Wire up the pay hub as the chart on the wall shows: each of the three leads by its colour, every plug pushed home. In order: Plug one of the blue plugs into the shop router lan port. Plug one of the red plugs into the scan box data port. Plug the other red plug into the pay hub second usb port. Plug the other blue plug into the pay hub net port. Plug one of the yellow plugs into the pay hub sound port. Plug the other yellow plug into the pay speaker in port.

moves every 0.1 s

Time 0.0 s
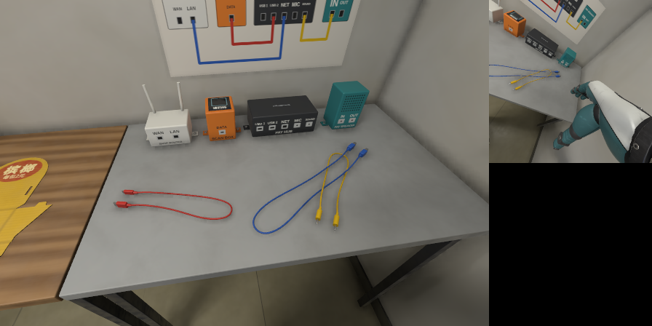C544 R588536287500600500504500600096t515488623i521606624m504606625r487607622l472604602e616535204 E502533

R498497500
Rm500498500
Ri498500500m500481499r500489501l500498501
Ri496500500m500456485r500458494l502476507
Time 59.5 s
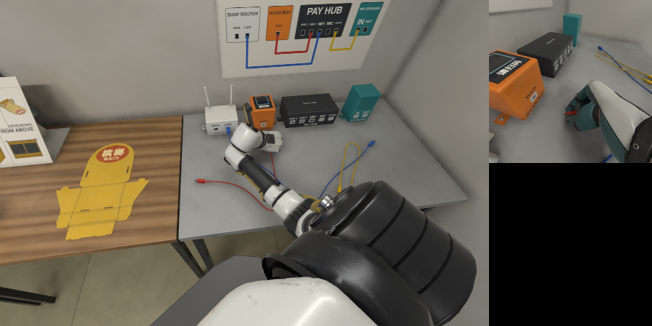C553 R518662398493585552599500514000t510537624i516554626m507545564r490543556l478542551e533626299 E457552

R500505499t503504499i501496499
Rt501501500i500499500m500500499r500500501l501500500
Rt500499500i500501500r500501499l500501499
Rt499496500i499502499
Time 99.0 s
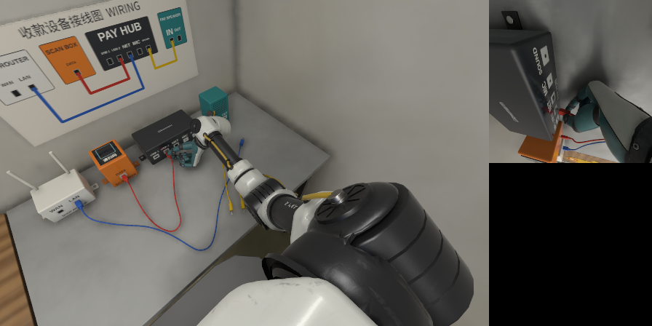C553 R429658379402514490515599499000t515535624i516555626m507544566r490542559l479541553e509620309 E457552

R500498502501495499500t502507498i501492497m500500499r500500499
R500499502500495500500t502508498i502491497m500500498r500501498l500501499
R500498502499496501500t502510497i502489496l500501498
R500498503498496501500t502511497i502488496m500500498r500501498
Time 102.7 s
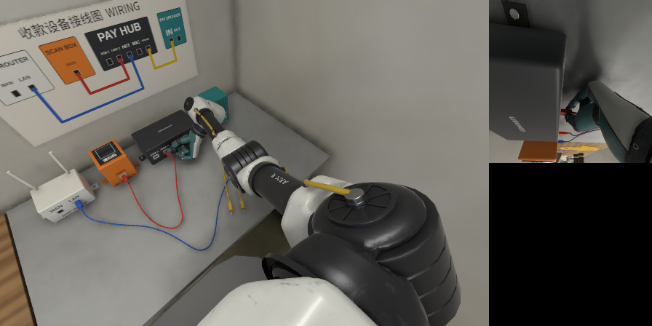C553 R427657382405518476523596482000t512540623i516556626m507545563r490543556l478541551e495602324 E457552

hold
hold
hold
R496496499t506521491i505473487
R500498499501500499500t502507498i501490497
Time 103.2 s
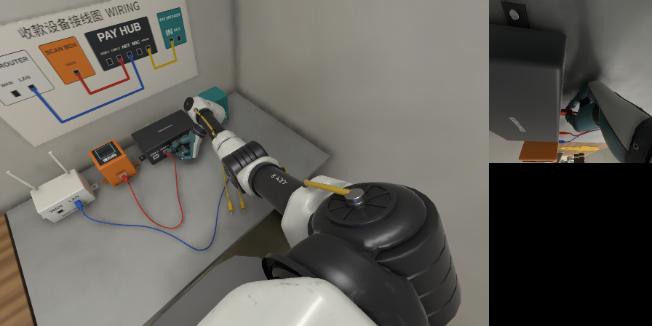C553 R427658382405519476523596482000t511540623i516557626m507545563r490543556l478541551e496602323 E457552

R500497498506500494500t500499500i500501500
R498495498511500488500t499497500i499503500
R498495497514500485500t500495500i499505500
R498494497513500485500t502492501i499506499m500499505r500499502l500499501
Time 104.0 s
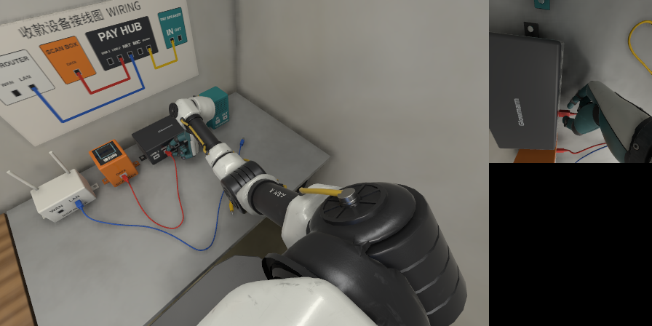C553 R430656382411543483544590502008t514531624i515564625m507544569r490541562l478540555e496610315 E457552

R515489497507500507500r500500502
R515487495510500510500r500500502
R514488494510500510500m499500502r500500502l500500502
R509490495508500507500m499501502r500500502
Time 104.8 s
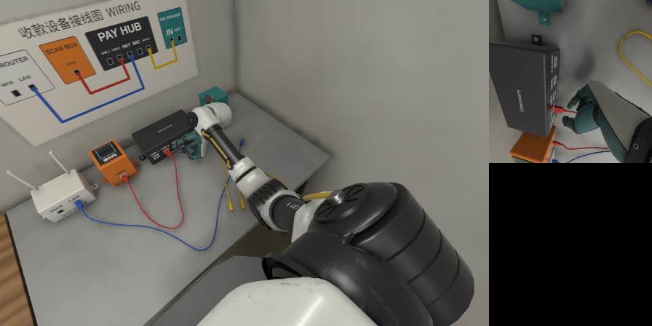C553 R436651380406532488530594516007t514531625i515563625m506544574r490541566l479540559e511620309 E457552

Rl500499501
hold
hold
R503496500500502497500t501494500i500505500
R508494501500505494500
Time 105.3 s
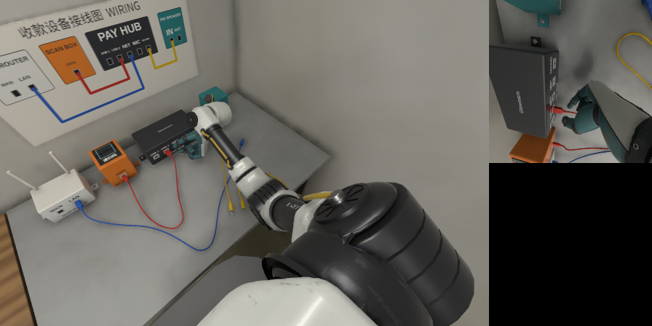C553 R437650381407535490533593515011t515529625i515565625m506544575r490540566l478539560e511620309 E457552

R514490503500508488500
R520488505500511482500
R523485507500513478500
R525487507500514476500
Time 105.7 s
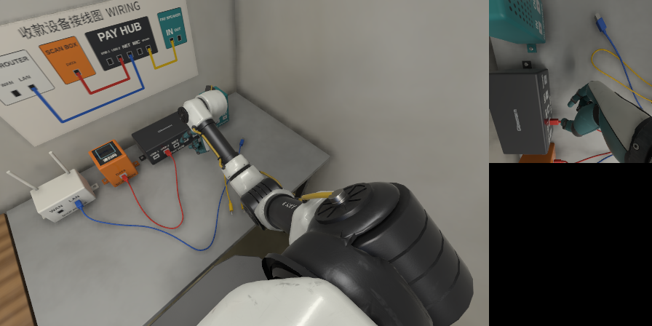C553 R446647384418557504557582508015t515525625i515568625m506544575r490540566l478539560e507619309 E457552

R526488508501514475500
R525489508501514475500
R525491508502514475500
R525493508503514475500
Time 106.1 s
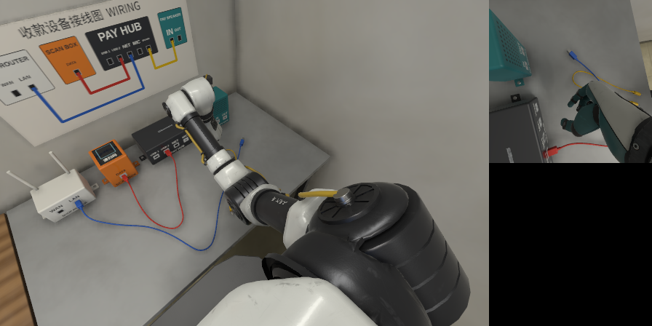C553 R458644388444581519582557495016t515525625i515568625m506544575r490540566l478539560e498615310 E457552

R525494508505513474500
R525496508505512474500
R525498508506512474500
R526500509508511475500
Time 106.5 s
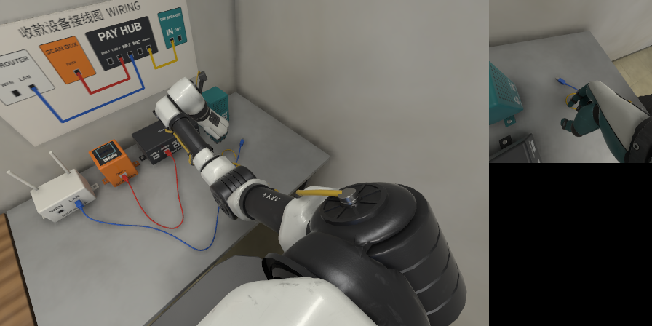C553 R470644393480593532595526483016t515525625i515568625m506544575r490540566l478539560e490611312 E457552

R525502508510510475500
R525504508510509475500
R524505508511507476500
R522505507511506478500
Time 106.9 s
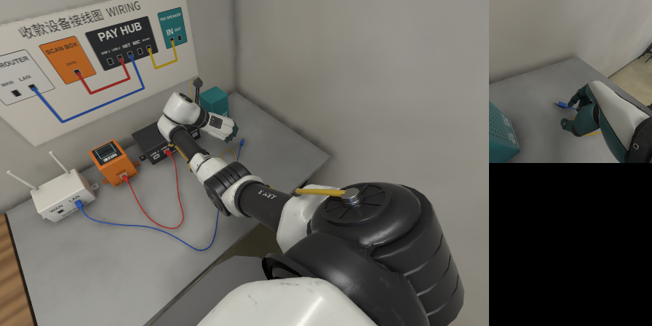C553 R482646397516588545596496473016t515525625i515568625m506544575r490540566l478539560e487608312 E457552

R516505504508504484500
R510502502505502491500
R506500501503501495500
hold
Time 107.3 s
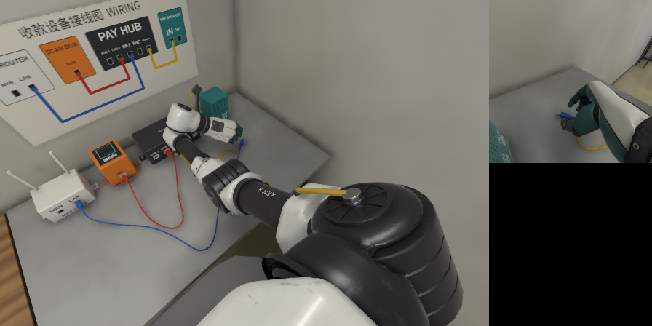C553 R486648399529582549594485470016t515525625i515568625m506544575r490540566l478539560e486606313 E457552

R501498499501500499500
hold
hold
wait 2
R503502498
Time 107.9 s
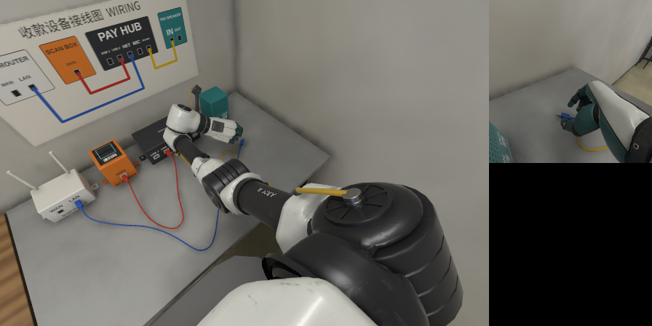C553 R486648399529582550594485470016t515525625i515568625m506544575r490540566l478539560e486606313 E457552

R507508498500499500500
R512516499500498500500
R515520499500498500500
R515521499500498500500
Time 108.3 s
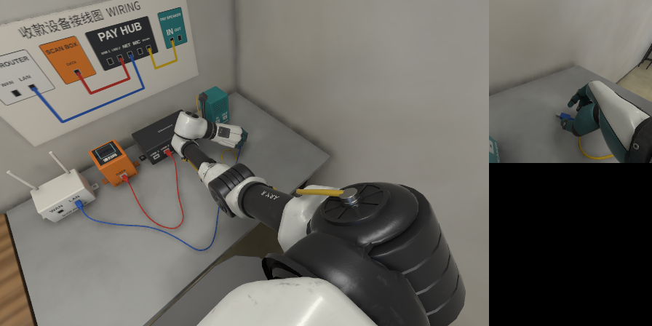C553 R491655399528582550595485472016t515525625i515568625m506544575r490540566l478539560e489609312 E457552

R510518499
R505515498
R501511498
R499506499
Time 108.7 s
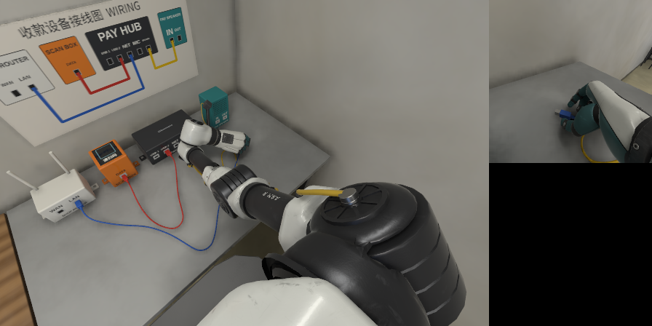C553 R493661399528582551595485473016t515525625i515568625m506544575r490540566l478539560e490610312 E457552

R500503499
hold
R501500498500499500500
Rt499500500
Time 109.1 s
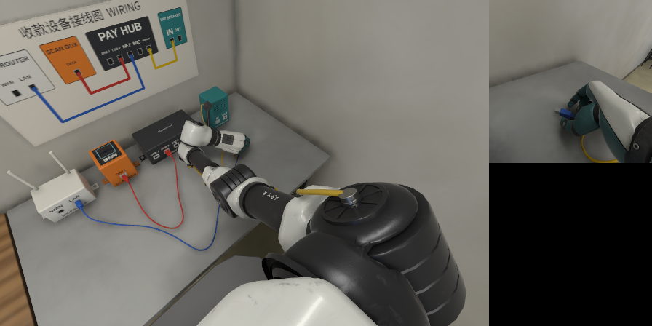C553 R493662399527582551595485473015t516525625i515568625m506544575r490540566l478539560e490610313 E457552

Rt499506500i500495500
R500500499
Ri500495500
Rt498505500i500495500
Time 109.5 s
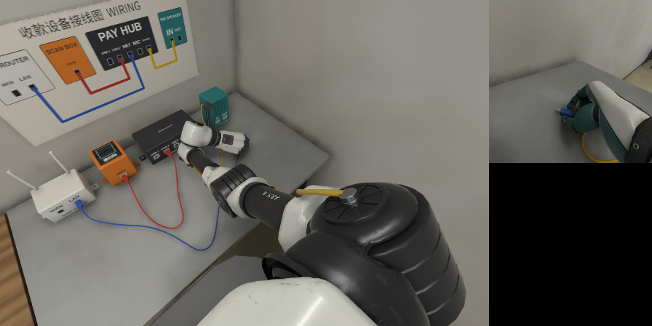C553 R493663399527582551595485473008t517531625i516563626m506544575r490540566l478539560e490610313 E457552

R500499498t498505500i500495500
Rt498505500i500494500
Rt498506500i500494500
Rt499503499i501497499
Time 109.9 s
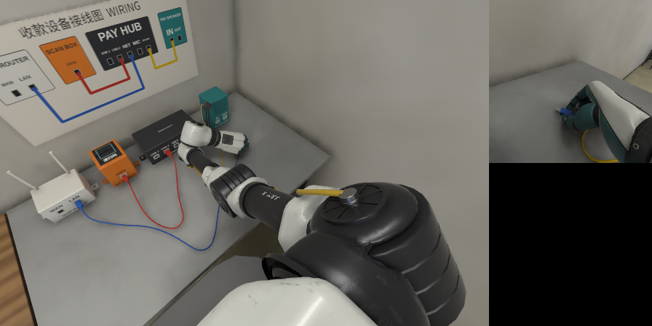C553 R493663399527582551595485473002t516534625i515559627m506544575r490540566l478539560e490610313 E457552

Rt499507497i501493497m500500498r500500499l501501499
Rt500511496i502489496m500500497r500500497l501500497
Rt500512496i502489496
Rt500513496i502489496m500500497r500500497l501500497
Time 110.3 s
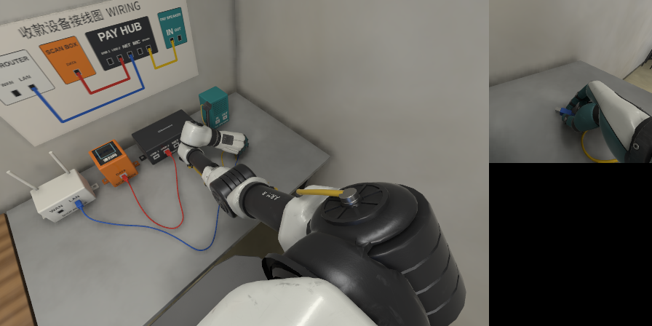C553 R493663399527582551595485473001t517535625i516558625m506544572r490540563l479539557e490610312 E457552

R500498499t499511497i501491497m500500497r500500497l501500497
R499498499t499507498i501495498m500500497
Rt499505499i501496499m500500497r500500497l500500498
Rt499505498m500500497r500501498l500501499
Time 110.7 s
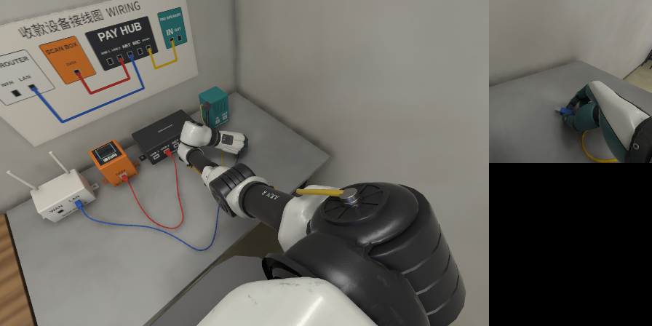C553 R492663399527582551595485473002t517535625i516559626m506544568r490540560l479539554e489609313 E457552

Ri500494498
Rr500502499
hold
hold
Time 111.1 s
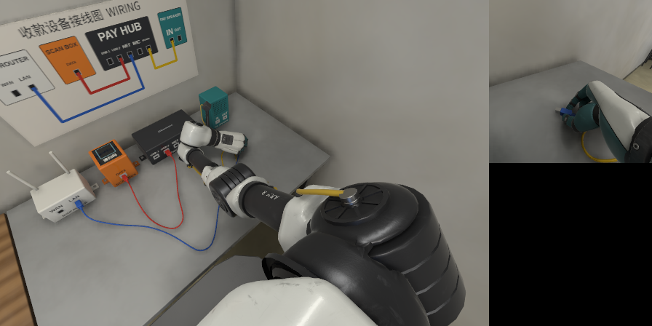C553 R492663399527582551595485473002t516535624i516559625m506544567r490542559l479540554e489609313 E457552

R500495499
R500492498
R500485498500500501500
R498478497500499502500
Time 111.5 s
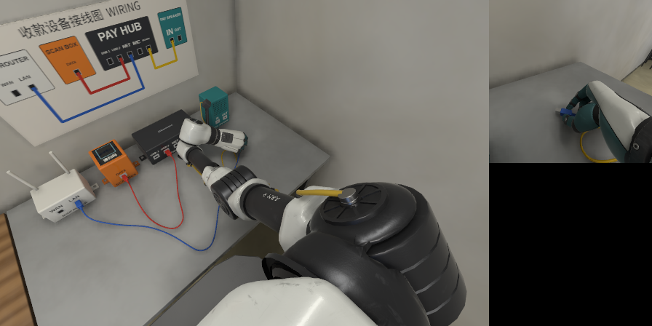C553 R492659399526582551595486474002t515534624i516559625m506544567r490542559l479540554e490610312 E457552

R491472494497497506500t502506499i501495499
R483473490494494511500
R473477486492489516500
R467483482491485520500
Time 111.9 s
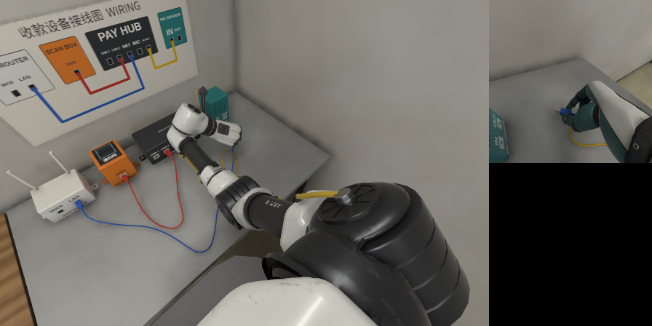C553 R483650395505589545599501486002t517535625i516559626m506544567r490542559l479540554e493615308 E457552

R465488480491483522500
R465491481492481523500t500506498i501494498
R465495482493480522500l500501500
R465498482495479522500
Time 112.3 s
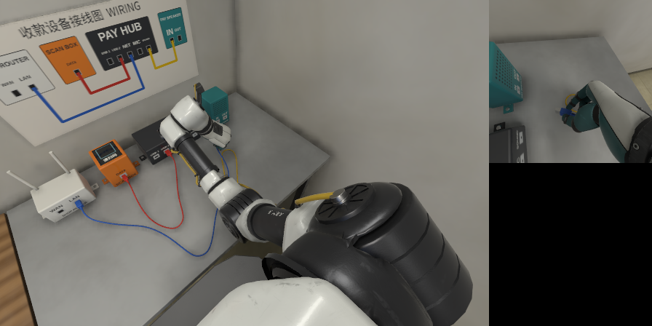C553 R467648387466589531594532510002t516535624i516559626m506544567r490542559l479540554e495620302 E457552

R465501482497478521500t501508498i501493498m500500499l500501499
R465505482498478521500t501509498i501492498m500500498r499500499
R467507483500478520500t501510497i501491497m500500497r499501498l500500498
R470508484501479518500t501511497i501489497
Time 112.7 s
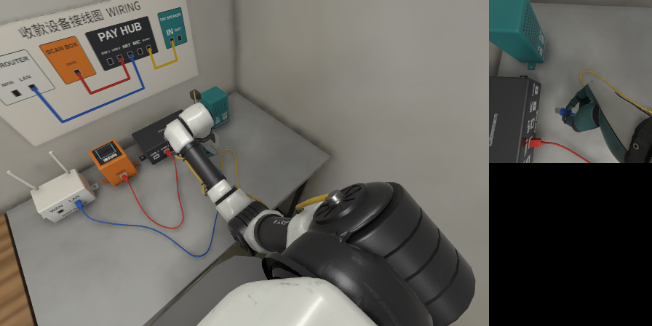C553 R453649380438577517577555534001t516535625i516559626m506544565r490542558l478541553e500624296 E457552

R478506488501485514500t501512496i501488496r500501498l500501498
R486504492501490509500m500501499
R493502497501495505500
R497501498t501508497i501492497
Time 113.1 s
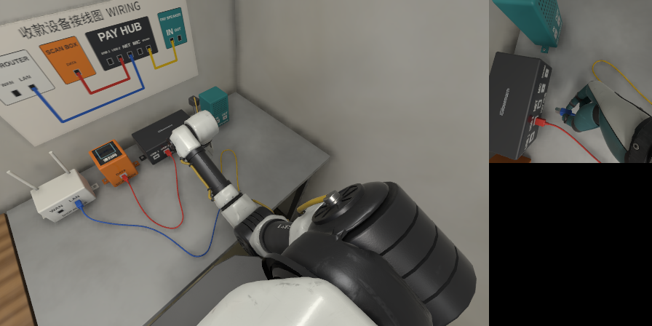C553 R446652377425566506561564546001t516535624i516558626m506545563r490543556l478542551e503627294 E457552

Rt501505498i501495498l501499501
R500498498500500500500m500499502r500499502l501499502
R500498499t501506499
Rm500499503r500499502
hold
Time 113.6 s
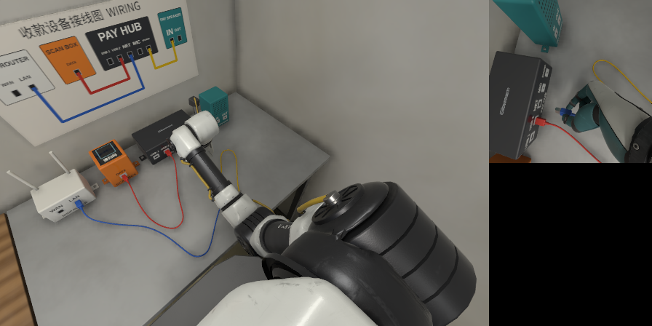C553 R445652377425566506561564546002t517535625i516559625m506544565r490542558l479541553e504627294 E457552

hold
hold
R499499500496500504500
R498501503492500508500
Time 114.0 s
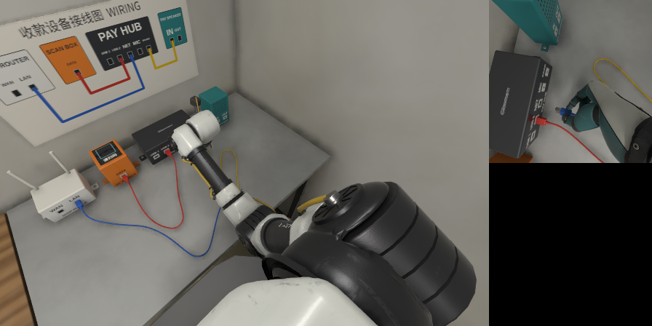C553 R445652377423564504559568544002t517535625i516559625m506544567r490542559l479541553e504627295 E457552

R498504506487500514500t501506498r500500501l500500501
R497506508483501518500
R496507508481501519500t501507498i501493498
R495506508480501520500t501508498i501492498m500500499r500500499l500500499
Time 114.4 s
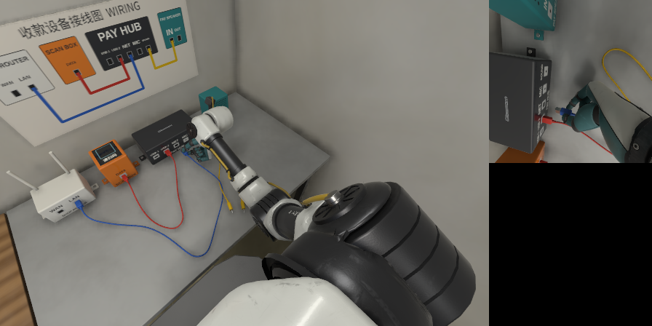C553 R443654380410543492540588525001t517535624i516559625m506544567r490542560l478541554e512623304 E457552

R495506507480501520500t501509497i501491497m500500498r500501498
R496506508481501520500t501510497i501490497m500500497l500501498
R495505508484501517500t502511496i502489496m500501498r500501498
R494505508488501512500t501511496i502488496m500501498
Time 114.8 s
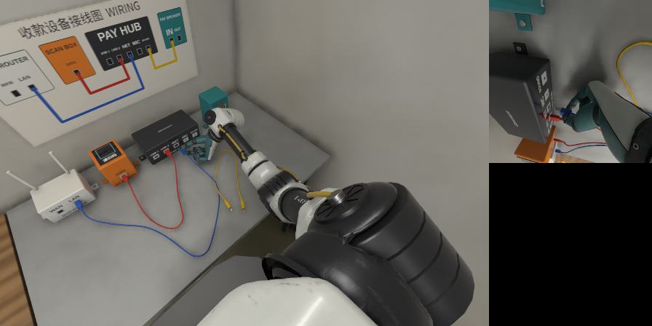C553 R440657383402515486515599500001t517535624i516559625m506545564r490543557l478542552e517618313 E457552

R494502506494501506500r500501498l500500499
R495500504498500502500t500509497i501490497
R497499502t501506498i501494498
R498499500t501505499i501495499m500499502r500499501l501499501
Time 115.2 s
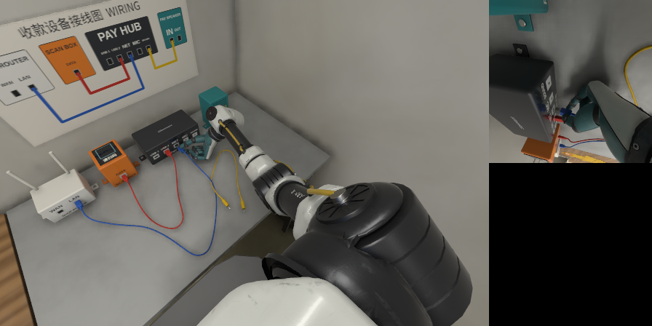C553 R439657386402512486512599497002t517535624i516558625m506545563r490543556l478542551e514615317 E457552

Rr500499502l501499502
Rm500499503r500499503
hold
hold
R499498500502501500500
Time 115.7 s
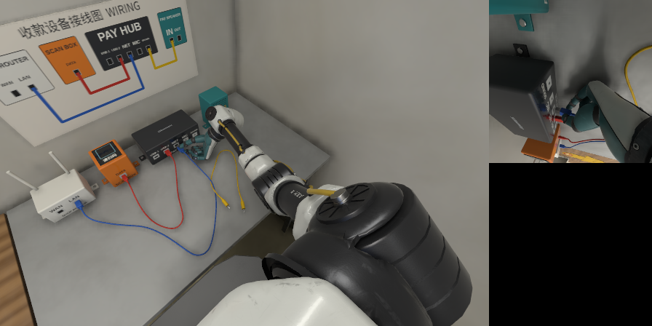C553 R439657386402512486512599497002t517535625i516559626m506544566r490542559l478541553e514614317 E457552

R498497500503501500500
R498497501503500500500
R498497501
R497498501501500499500
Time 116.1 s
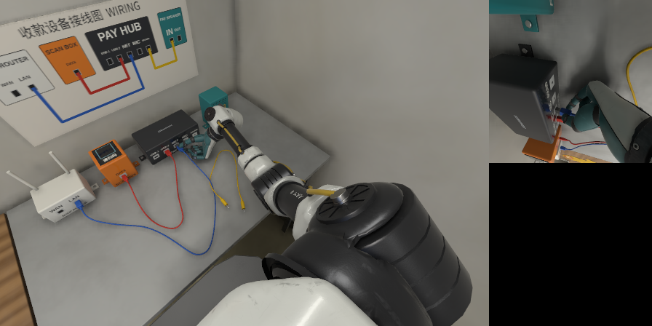C553 R438657387402512487512599500002t517535625i516559626m506544566r490542559l478541553e513615317 E457552

R497498501
hold
Rt501506498i501493497
Rt501508498i501492497
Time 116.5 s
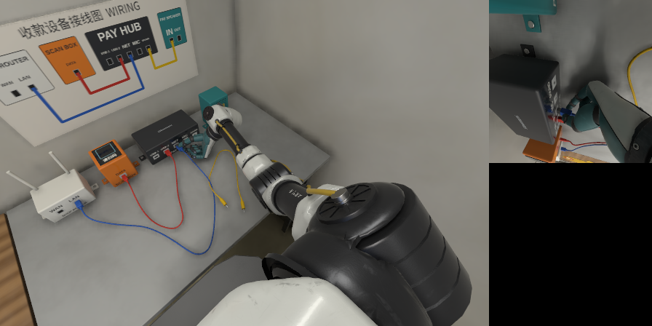C553 R437657387402513487513599500002t517535624i516559626m506544566r490542559l478541553e512614317 E457552

Rt501509498i501491497m500500499r500500499l500500499
R499498499t501510497i501490497m500501498r499501498l500501499
Rt502515495i503485495
R499498499498500501500t502517494i503483494m500501498l500501499
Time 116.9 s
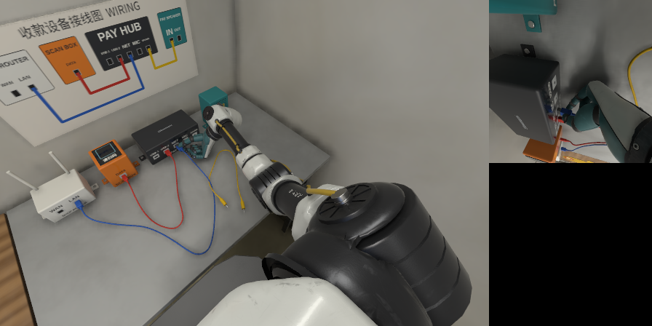C553 R437657387402513487513599500001t517536624i516559625m506545565r490543557l478541552e512614317 E457552

R498498500496500502500i503482493r500500499
R498498500496500503500
R498498500497500503500m500500499r500500499
R498498500499500502500
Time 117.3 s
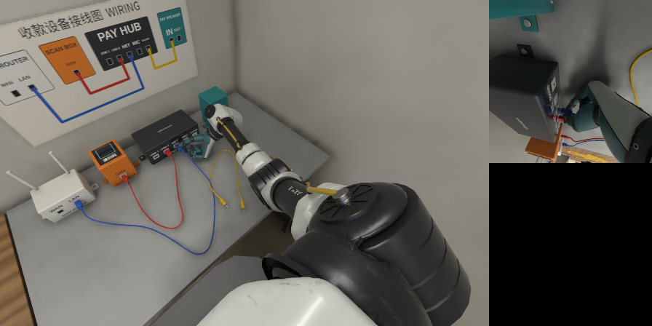C553 R437657387401509486510599495001t516536624i516558625m506545563r490543557l478542551e511612319 E457552

R497498501502500501500
R496498501506500500500
R496497501507500500500
R495497501506501499500
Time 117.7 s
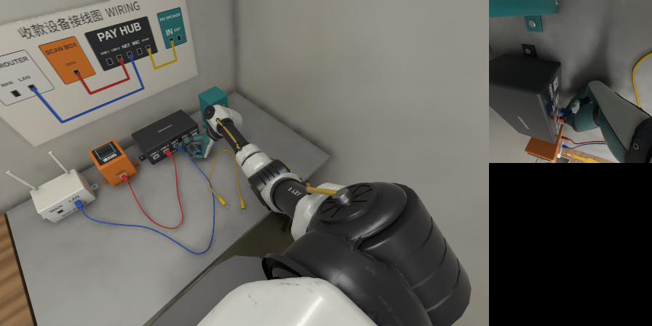C553 R436657388401510486510600501001t516536624i516558625m506545563r490543556l478542551e511613318 E457552

R495497501
R495496501
R495495502500500500500t504517494
hold
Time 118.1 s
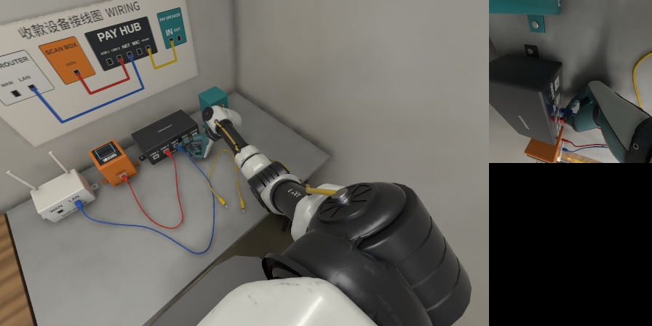C553 R436658388401511487511599503001t515536624i516558625m506545563r490543556l478542551e511613318 E457552

hold
hold
R498497500t502508497i501491497
R500498499500500500500t499500500i500499500
Rt500498500i500502500
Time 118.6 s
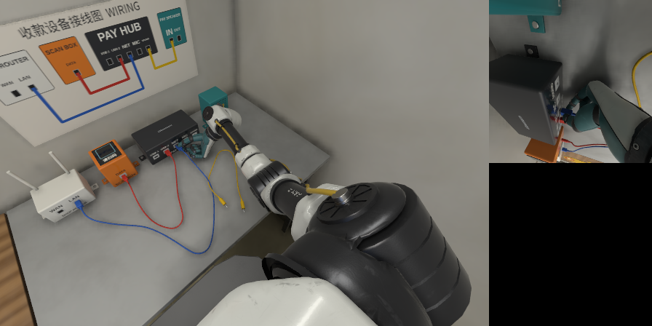C553 R436658388401511487511599502002t515535624i516559626m506545563r490543556l478542551e511613318 E457552

R500498499t500496500i500504500
R501498496503500498500i500504500
R503497493507501495500t500497500
R504497490509502493500t500498500m500498503r500499502l501498502
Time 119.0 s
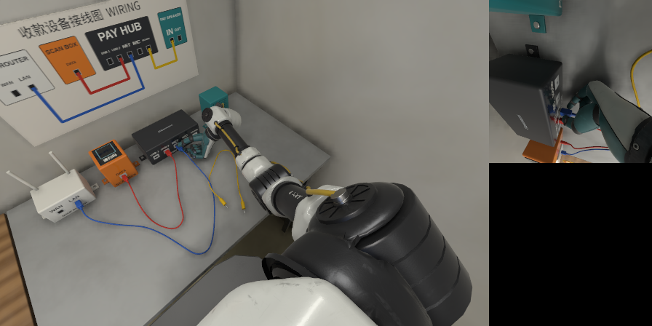C553 R437658387402515488515599506008t515532624i516563626m506545563r490543556l478542551e513616315 E457552

R504497489510502492500m500499504r501497504l500499503
R504497489512502491500t500499500m500499507r500498506l501498505
R503497491513503491500r500499503l500499503
R501497494514503490500m500500503r500500502l500500502
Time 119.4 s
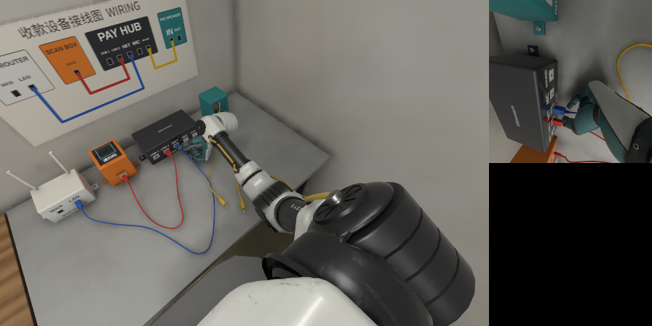C553 R439657384404529495527594521008t515531624i516564626m506544569r490540562l478540556e514622307 E457552

R499496496515503489500m500500502r500500502l500500502
R499496497515503488500m500500502
R499496497515503488500r500500502
R498496497516503488500m500500502r500500502l501500502
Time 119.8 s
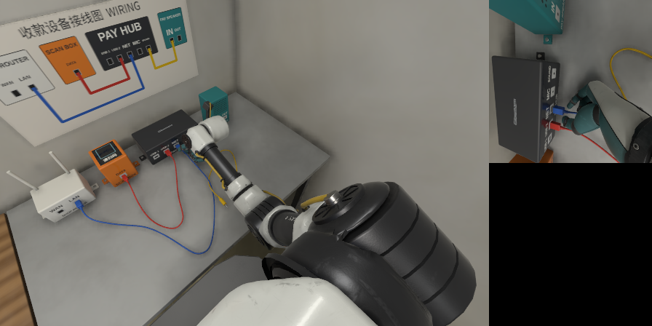C553 R439657384411544506543582538008t515530624i516564626m507544571r490540564l478540558e509626299 E457552

R498497497516503488500t500504500i500493499m500500503r500500503l501499502
R498497496516504488500r500500502
R498497497515504489500t500504500
R498497497514503490500t500504500i501496500
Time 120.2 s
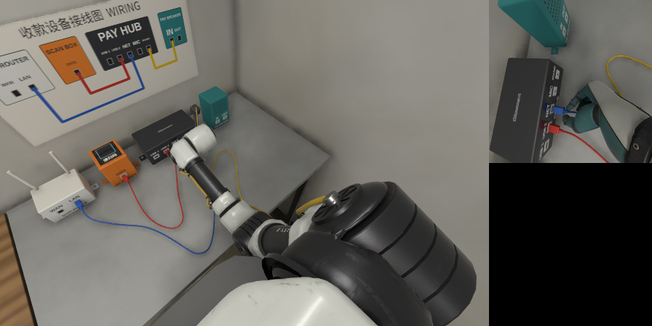C553 R439657384420556521558563552002t515534624i516558625m507544574r490540566l479539560e502628290 E457552

R499498497512502492500t500504500i501496500
R499499498507501495500t500504500
R499499500t499504500i500495500
R497498502t500504499i500496499
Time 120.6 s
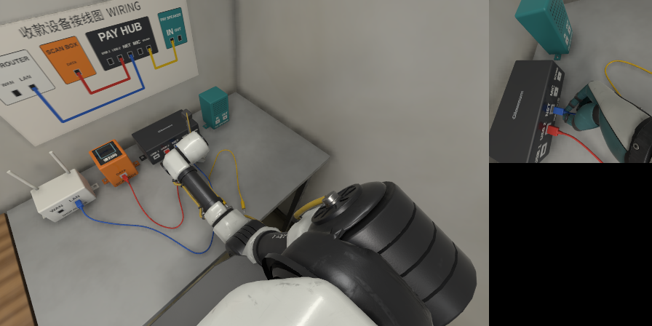C553 R439657384425560528563552557000t515537625i516556626m507544574r490540566l479539560e499628286 E457552

R496498502t501511496i501489496m500500498r500500498l500501498
R495497503t503518493i504482492m500500497r500500497l501500497
R494496504t503519493i504481492
R492495505i502480492m500500497r500500497l501500497
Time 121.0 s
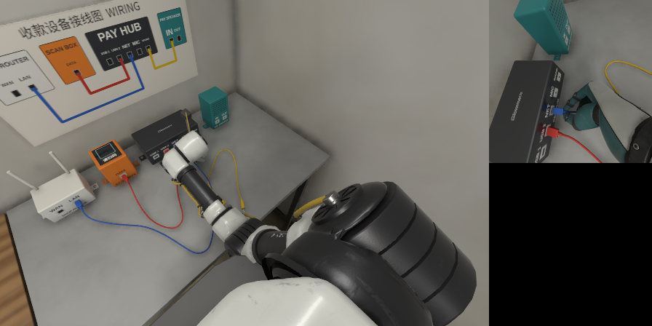C553 R439658384426561528564552556000t517539624i524554626m507544572r490540563l479539557e498628287 E457552

R488491508i495482493m500500497r500500497
R486491508m500500497l500500497
R487495505i500482492m500500497r500500497l500500498
R488497503
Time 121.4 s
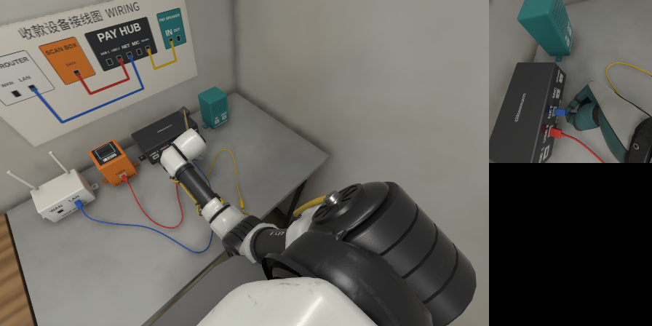C553 R437656386426560529564552556000t510540623i516554626m507544568r490540560l479539554e496627289 E457552

R489497503i504481492m500500497r500501497l500501498
R490496502
R490496501m500500497l500501498
Rm500500497r499501498l500501499
